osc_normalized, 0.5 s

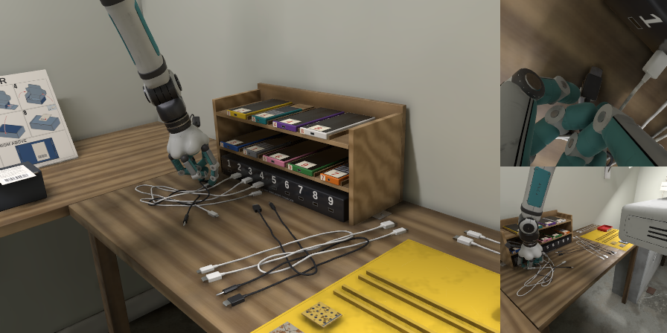R 601 270 20, 29 -3 -96, -10 -99 0, 19, tips 0 -19 143, -21 7 91, 12 16 147, 13 1 116, 11 -11 115. Base. Camera 159 -779 459, 45 82 -34, 86 -50 -7

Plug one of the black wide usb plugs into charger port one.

[0.000, 0.000, 0.000, 0.000, 0.000, 0.000, 0.80, 0.000, 0.019, 0.007, 0.000, 0.000, 0.000, -0.012, -0.012, 0.000, 0.000, 0.000, 0.000, 0.000, 0.000, 0.000, 0.000, 0.000, 0.000]
